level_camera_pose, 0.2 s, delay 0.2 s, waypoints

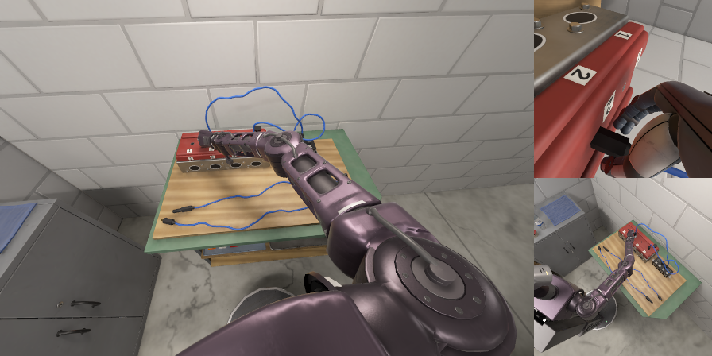R -238 500 594, -5 49 87, -100 1 -6, 30, tips 12 17 104, 19 60 105, 8 60 106, -9 35 49, -18 35 44. Base. Head -25 52. Camera 643, 0 79 61, 100 0 0
R440625398495549587400501494030t500500500i500500500m500500500r500500500l500500500 B500500500 E500500

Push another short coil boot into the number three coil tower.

R441620392495549587400501494031i501501500m498500500r500499505l500499503 B500501500
